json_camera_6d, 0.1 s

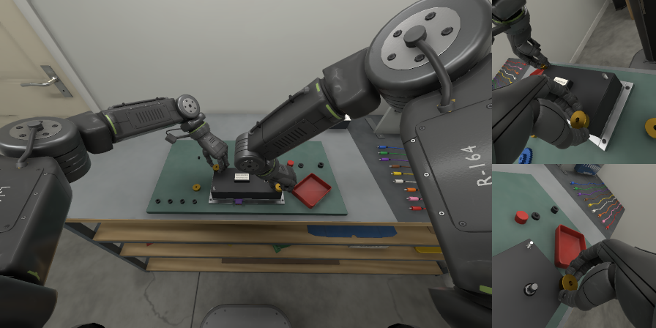R 101 68 567, 0 65 76, 98 -14 12, 21, tips 13 23 105, 20 56 105, 5 56 106, -9 34 55, -18 33 50. L -97 9 619, 0 66 75, -87 -38 33, 22, tips 12 -21 104, 20 -56 105, 6 -55 106, -9 -34 55, -18 -33 50. Base. Head 0 49. Camera 563, 0 -66 -75
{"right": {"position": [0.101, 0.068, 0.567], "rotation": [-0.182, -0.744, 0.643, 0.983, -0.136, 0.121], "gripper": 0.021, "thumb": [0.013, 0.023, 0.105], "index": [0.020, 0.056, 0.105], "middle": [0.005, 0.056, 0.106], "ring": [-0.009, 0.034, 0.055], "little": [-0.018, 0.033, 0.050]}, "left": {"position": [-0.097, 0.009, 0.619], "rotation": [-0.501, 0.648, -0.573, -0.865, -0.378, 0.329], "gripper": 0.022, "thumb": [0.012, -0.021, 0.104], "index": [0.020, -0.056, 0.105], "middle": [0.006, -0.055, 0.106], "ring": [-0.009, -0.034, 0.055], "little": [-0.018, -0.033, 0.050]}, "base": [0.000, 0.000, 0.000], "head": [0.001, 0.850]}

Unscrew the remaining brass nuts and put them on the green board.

{"right": {"position": [0.100, 0.068, 0.566], "rotation": [-0.622, -0.590, 0.515, 0.783, -0.473, 0.404], "gripper": 0.004, "thumb": [0.013, 0.038, 0.100], "index": [0.019, 0.049, 0.103], "middle": [0.004, 0.048, 0.103], "ring": [-0.009, 0.034, 0.053], "little": [-0.017, 0.033, 0.048]}, "left": {"position": [-0.098, 0.009, 0.618], "rotation": [-0.054, 0.753, -0.655, -0.999, -0.042, 0.034], "gripper": 0.022, "thumb": [0.013, -0.020, 0.104], "index": [0.020, -0.052, 0.106], "middle": [0.006, -0.056, 0.106], "ring": [-0.009, -0.034, 0.054], "little": [-0.018, -0.033, 0.050]}, "base": [0.000, 0.000, 0.000], "head": [0.000, 0.850]}
